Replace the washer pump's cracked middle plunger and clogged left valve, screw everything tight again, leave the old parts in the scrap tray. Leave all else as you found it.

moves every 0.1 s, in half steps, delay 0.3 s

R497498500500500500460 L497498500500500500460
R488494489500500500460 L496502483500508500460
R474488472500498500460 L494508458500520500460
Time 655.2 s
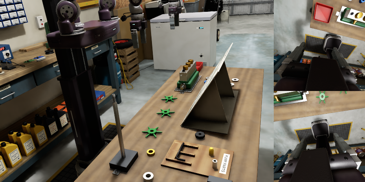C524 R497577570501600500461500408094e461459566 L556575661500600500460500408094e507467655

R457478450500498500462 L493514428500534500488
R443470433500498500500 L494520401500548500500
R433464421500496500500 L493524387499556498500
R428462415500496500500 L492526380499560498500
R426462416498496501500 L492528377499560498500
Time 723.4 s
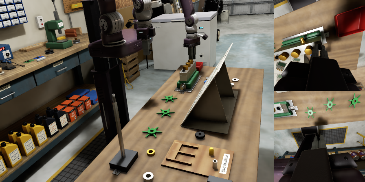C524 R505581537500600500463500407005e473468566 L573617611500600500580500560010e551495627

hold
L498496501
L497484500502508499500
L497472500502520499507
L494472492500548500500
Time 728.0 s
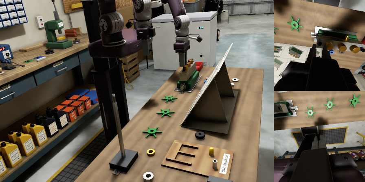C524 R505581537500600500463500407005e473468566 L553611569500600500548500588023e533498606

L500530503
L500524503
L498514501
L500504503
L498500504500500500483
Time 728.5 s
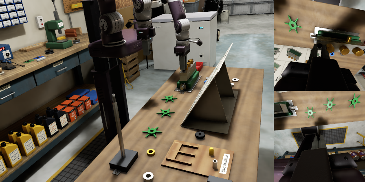C524 R505581537500600500463500407005e473468566 L553617569500600500548500588016e534502604

hold
hold
hold
L498498501500498500500
L498498501500486500500
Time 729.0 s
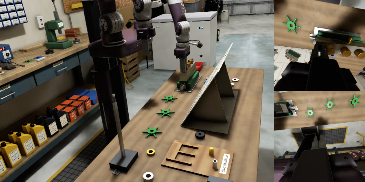C524 R505581537500600500463500407005e473468566 L553619569500600500548500588012e535503604

L498498501500468500500
L498498501500432500500
L498498501500400500500
L498498501500386500500
L498498501500382500500
L498498501500382500500
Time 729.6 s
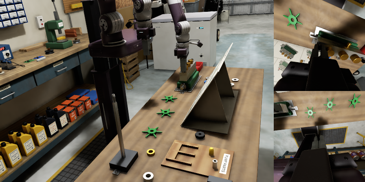C524 R505581537500600500463500407005e473468566 L553619570500600500522500597012e535503604

L498498501500382500500
L498498501500382500500
L498498501500382500500
L498498501500382500500
L498498501500382500500
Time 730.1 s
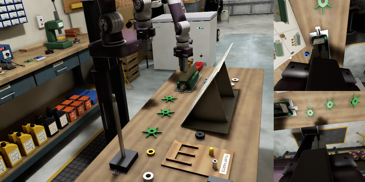C524 R505581537500600500463500407005e473468566 L553619570500600500425500566012e535503604

L498498501500382500500
L498498501500380500500
L498498501500380500500
L500498500500382500500
L500498500500382500500
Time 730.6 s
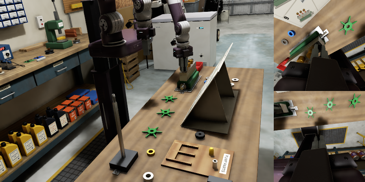C524 R505581537500600500463500407005e473468566 L553619570500600500407500463012e535503604

L500498500500382500500
L498498501499382498500
L500498503499382498500
L500498503500382500500
L500498503500380500500
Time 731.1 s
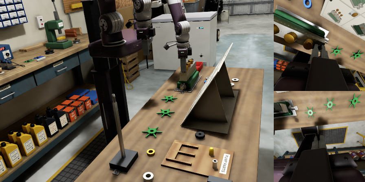C524 R505581537500600500463500407005e473468566 L553619570500600500491500400012e535503604

L500498503500380500500
L500498503500382500500
L500498503500382500500
L500498503500390500500
L500498503500430500500
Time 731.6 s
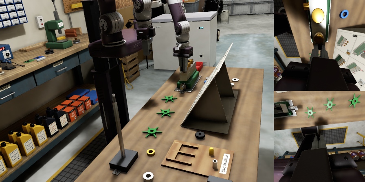C524 R505581537500600500463500407005e473468566 L553619569500600500585500447012e535503604

hold
hold
hold
L498498501500514500510
L498498501500532500505
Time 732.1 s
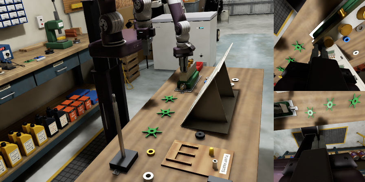C524 R505581537500600500463500407005e473468566 L553619569500600500598500519012e535503604

L498498501500568500500
Re500502500 L498498501500600500500e502496493
L498498501500614500500
L498498501500618500500
L498498504500618500500
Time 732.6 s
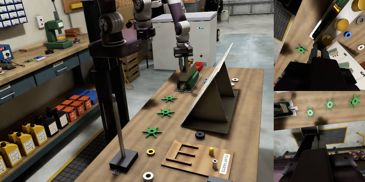C524 R505581537500600500463500407005e473468566 L553619569500600500600500493017e535503604

L498498504498620501500
L500498503498618501500
L500498503500618500500
L498498501500618500500
L498498501500618500500
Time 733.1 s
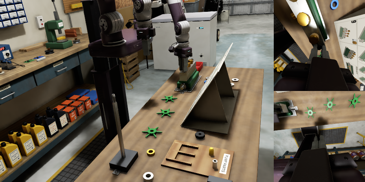C524 R505581537500600500463500407005e473469566 L553619569500600500540500409017e535503603

L500498503500620500500
L500498503500618500500
L500498503500618500500
L498500501500618500500
L498500501500618500500
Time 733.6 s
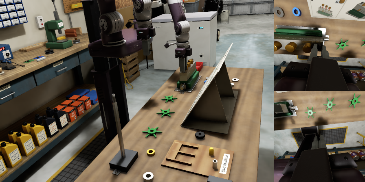C524 R505581537500600500463500407005e473469566 L553619569500600500436500423017e535503603

L498498504500618500500
L498498504500618500500
L500498503500618500500
L500498503500620500500
L498498501500620500500
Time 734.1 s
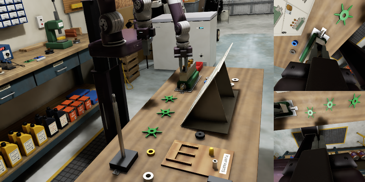C524 R505581537500600500463500407005e473469566 L553619569500600500402500521017e535503603

L498498501500618500500
L500498503500618500500
L500498503498618501500
L500498503498610501500
L498498501499570498500
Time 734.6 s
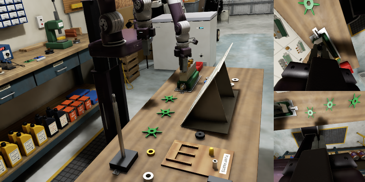C524 R505581537500600500463500407005e473469566 L553619569500600501475499597017e535503603

L498498501499526498500
hold
hold
L500500503500486500483
L499500506500466500500
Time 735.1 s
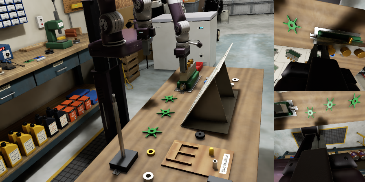C524 R505581537500600500463500407005e473469566 L553619569500600500548500588017e535503603

L498500501500432500500
L498498501500400500500
L498498501500384500500
L498498501500380500500
L498498501500382500500
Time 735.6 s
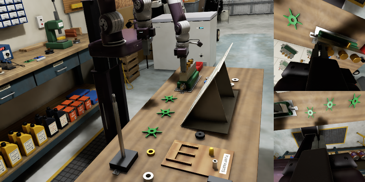C524 R505581537500600500463500407005e473469566 L553619570500600500523500597010e535503604

L498498501500382500500
L498498501500382500500
L498498501500380500500
L498498501500382500500
L498498501500382500500
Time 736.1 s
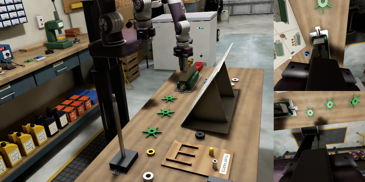C524 R505581537500600500463500407005e473469566 L553618570500600500425500566010e535503604

L498498501500382500500
L498500501500382500500
L498500501500382500500
L498498501500380500500
L498498501500382500500
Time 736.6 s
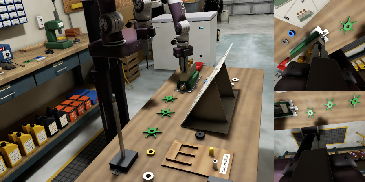C524 R505581537500600500463500407005e473469566 L553618570500600500407500463010e535503604

L498498501500382500500
L498498501500382500500
L498498501500380500500
L500498503500382500500
L500498503500382500500
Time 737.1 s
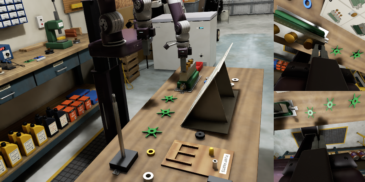C524 R505581537500600500463500407005e473469566 L553618570500600500491500400010e535503604

L500498503500382500500
L500498503500382500500
L500498503500382500500
L500498503500390500500
L498498501500430500500
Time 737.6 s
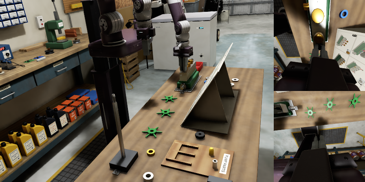C524 R505581537500600500463500407005e473469566 L553618569500600500585500447010e535503604

L498500501500474500500
hold
hold
L498500501500514500510
L498500501500534500507
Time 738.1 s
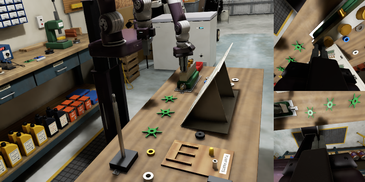C524 R505581537500600500463500407005e473469566 L553618569500600500598500519010e535503604

L498498501500568500500
L498498501500600500500
L500498503500616500500
L498498504500618500500
L500498503500618500500
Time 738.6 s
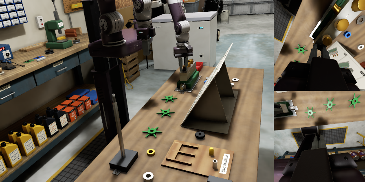C524 R505581537500600500463500407005e473469566 L553618569500600500600500493017e535503604

L498498501500618500500
L498498501500618500500
L498498501500620500500
L500498503500618500500
L500498503500618500500
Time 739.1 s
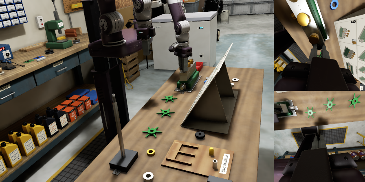C524 R505581537500600500463500407005e473469566 L553618569500600500541500409017e534503604

L500498503500618500500
L500498503500618500500
Re500502500 L500498503500618500500e503496495
L498500501500618500500
L497500503500618500500
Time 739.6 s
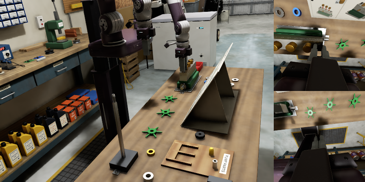C524 R505581537500600500463500407005e473469566 L553618569500600500437500423017e534503604

L498498504500620500500
L500498503500620500500
L500498503500618500500
L500498503500618500500
L498498501500618500500
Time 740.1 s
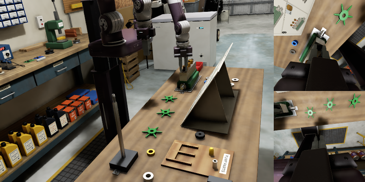C524 R505581537500600500463500407005e473469566 L553618569500600500402500522017e535502603

L498500501500618500500
L500498503499618498500
L500498503499618498500
L497498503500608500500
L497498503500570500500
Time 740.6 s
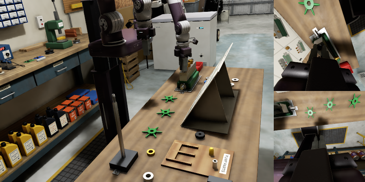C524 R505581537500600500463500407005e473469566 L553618569500600501475499597017e535503603

L500498503
hold
hold
L500498503500486500482
L500498503500468500500
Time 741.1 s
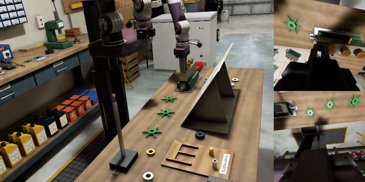C524 R505581537500600500463500407005e473469566 L553618569500600500548500588017e535502603

L500498503500434500500
L498500501500400500500
L498498501500384500500
L498498501500382500500
L498498501500382500500
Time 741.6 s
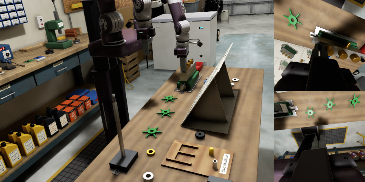C524 R505581537500600500463500407005e473469566 L553618570500600501523499597010e535502604

L498498501499380498500
L498498501499380498500
L498498501500382500500
L498498501500382500500
L498498501500382500500
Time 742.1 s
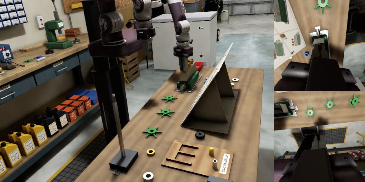C524 R505581537500600500463500407005e473469566 L553618570500600500425500566010e535502604

L498498501500382500500
L498500501500382500500
L498500501499382498500
L498500501499382498500
L498500501500380500500
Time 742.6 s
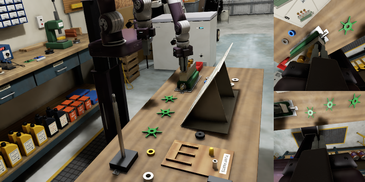C524 R505581537500600500463500407005e473469566 L553618570500600501407500463010e535502604

L498500501498380501500
L498498501497382500500
L498498501500382500500
L498498501500382500500
L498498501499380498500
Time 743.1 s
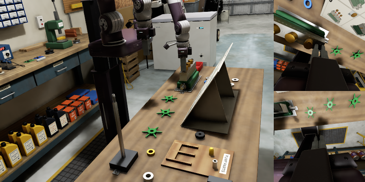C524 R505581537500600500463500407005e473469566 L553618570500600501491501400010e535502604

L498498501499382498500
L498498501499382498500
L498498501500382500500
L498498501500390500500
L498498501499432498500
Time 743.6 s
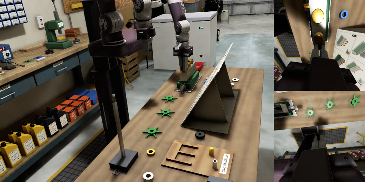C524 R505581537500600500463500407005e473469566 L553618570500600500585500447010e534502604

L498500501499474498500
hold
hold
L498500501500514500510
L498500501500534500507
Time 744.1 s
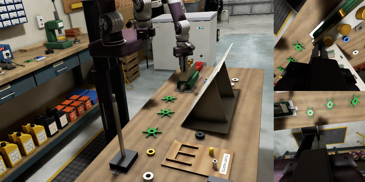C524 R505581537500600500463500407005e473469566 L553618570500600500598500519010e534502604

L498500501500568500500
L498498501500600500500
L498498501500616500500
L500498503500618500500
L500498503498618501500
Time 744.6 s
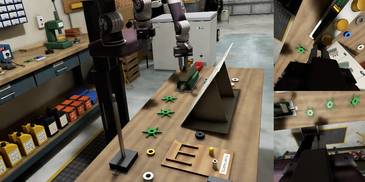C524 R505581537500600500463500407005e473469566 L553618569500600500600500493017e534503604

L500498503498618501500
L500498503500618500500
L498498501500618500500
L498498501500620500500
L498498504500618500500
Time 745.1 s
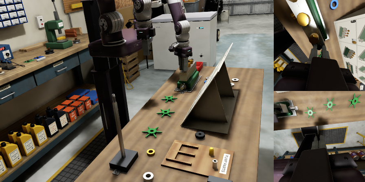C524 R505581537500600500463500407005e473469566 L553618569500600500540500408017e535503604

L500498503500618500500
L500498503500618500500
L498498501500618500500
L498498501500618500500
L500500503500620500500
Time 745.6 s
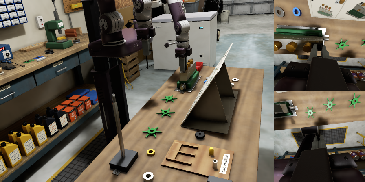C524 R505581537500600500463500407005e473469566 L553618569500600500437500423017e534503604

L498500504500618500500
L500498503500618500500
L498498501500618500500
L498498501500618500500
L498498504500618500500
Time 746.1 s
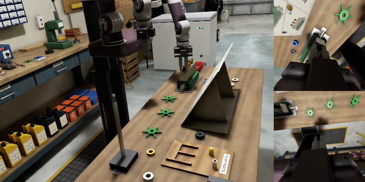C524 R505581537500600500463500407005e473469566 L553618569500600500402500521017e534503604

L500498503499620498500
L500498503497618500500
L498498501500618500500
L500498503500610500500
L500498503500570500500
